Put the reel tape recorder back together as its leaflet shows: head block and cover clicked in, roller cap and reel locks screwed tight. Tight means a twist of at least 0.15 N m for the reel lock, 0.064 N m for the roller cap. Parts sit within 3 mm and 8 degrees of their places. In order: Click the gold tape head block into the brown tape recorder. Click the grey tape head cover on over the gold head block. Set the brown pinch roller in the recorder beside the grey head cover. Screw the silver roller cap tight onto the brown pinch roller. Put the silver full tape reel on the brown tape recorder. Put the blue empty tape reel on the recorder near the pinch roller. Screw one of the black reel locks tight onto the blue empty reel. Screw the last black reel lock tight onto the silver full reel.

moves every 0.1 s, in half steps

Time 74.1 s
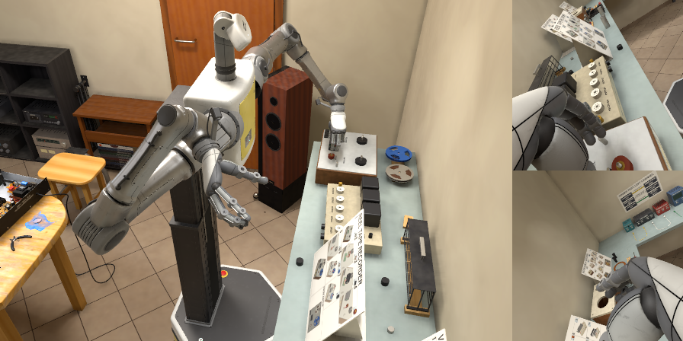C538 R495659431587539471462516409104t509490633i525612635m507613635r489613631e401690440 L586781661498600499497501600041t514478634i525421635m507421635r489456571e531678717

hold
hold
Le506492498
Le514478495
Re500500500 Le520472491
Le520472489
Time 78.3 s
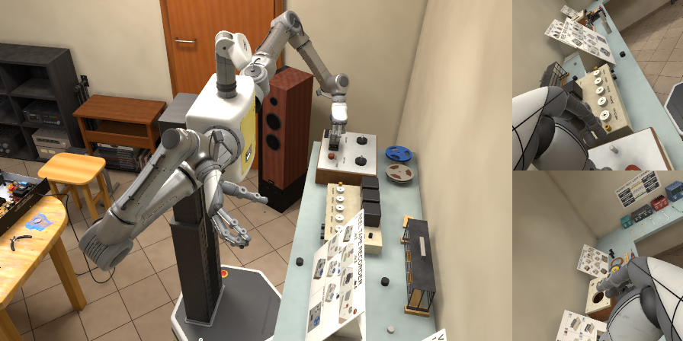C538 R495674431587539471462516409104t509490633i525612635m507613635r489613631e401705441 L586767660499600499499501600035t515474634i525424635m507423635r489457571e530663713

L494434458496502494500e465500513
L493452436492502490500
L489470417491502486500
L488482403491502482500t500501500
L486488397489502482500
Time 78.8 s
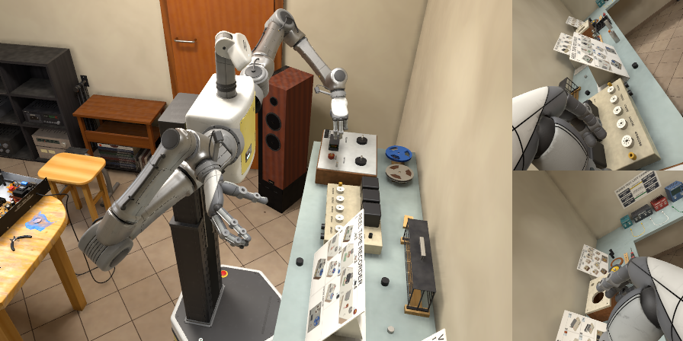C538 R495674431587539471462516409104t509490633i525612635m507613635r489613631e401705441 L585756642510599494501506600037t514475634i525422636m507423636r489457571e526663715

L486488397489502482500
L486490397489502482500
L486490397487500481500
L486490397487500479500
L484490397489500480500
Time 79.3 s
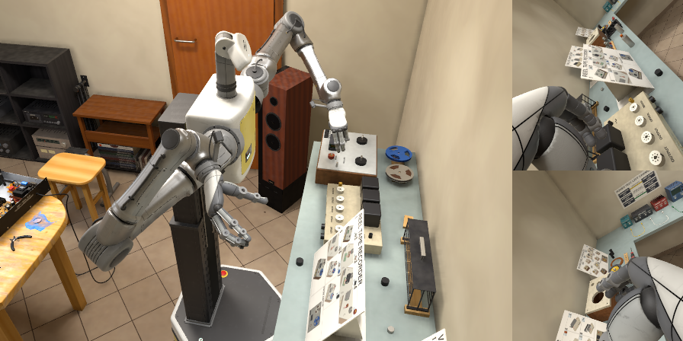C538 R495674431587539471462516409104t509490633i525612635m507613635r489613631e401705441 L583753614526595485503515599037t514476634i525422636m507423636r489457571e537665711

L484490397489500482500
L486490397489500482500
L486490395487500481500e584530450
L486490397487498481500e589530438
L488492407489498482500
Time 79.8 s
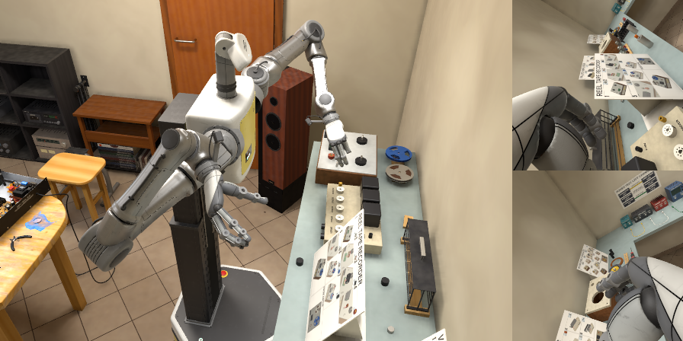C538 R495674431587539471462516409104t509490633i525612635m507613635r489613631e401705440 L581751589540589477506523597037t514476634i525422636m507423636r489457571e558671699

L487494421491500486500
L488496445492500490500
L491498468496500492500
L497498486
L498498496498500498500
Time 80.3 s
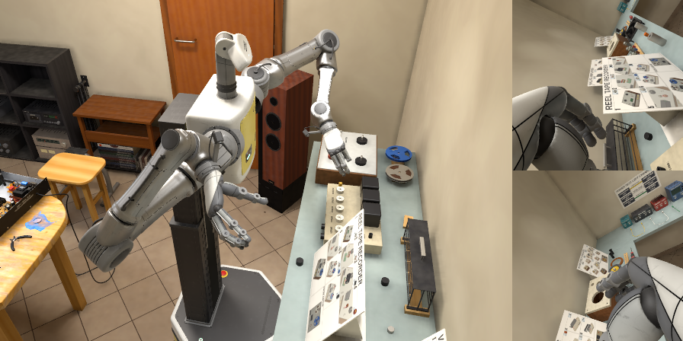C538 R495674430587539471462516409104t509490633i525612635m507613635r489613631e401705441 L579749573549583472508528596037t514476634i525422636m507423636r489457571e570676688

hold
hold
hold
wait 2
L500500504
hold
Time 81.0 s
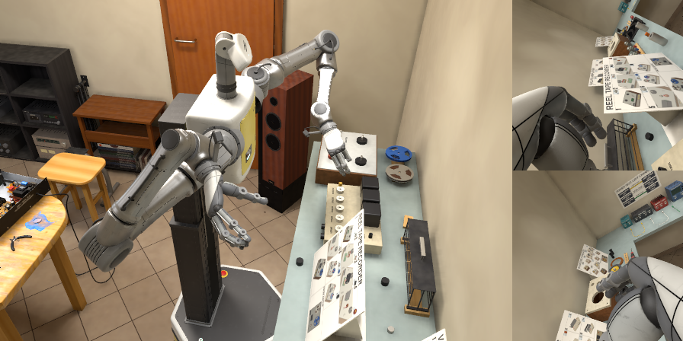C538 R495674430587539471462516409104t509490633i525612635m507613635r489613631e401705441 L580749573549582472508528596037t514476634i525422636m507423636r489457571e570676688

hold
hold
B501497500
B505488500
B510476500
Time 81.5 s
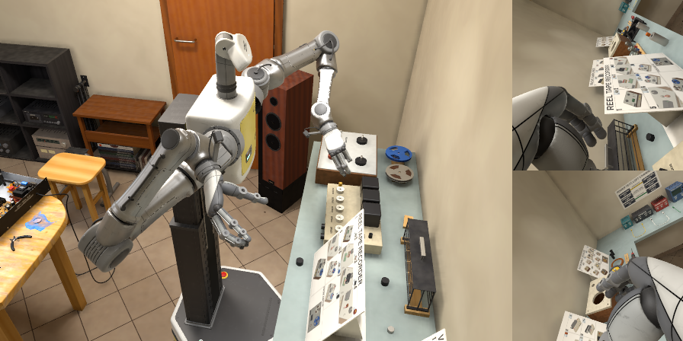C538 R495673429587539471462516409104t509490633i525612635m507613635r489613631e401705438 L580749571549582471508529595037t514476634i525422636m507423636r489457571e570676686

B515463500
B519453500
B522446500
B523442500
R498498504 B523442500
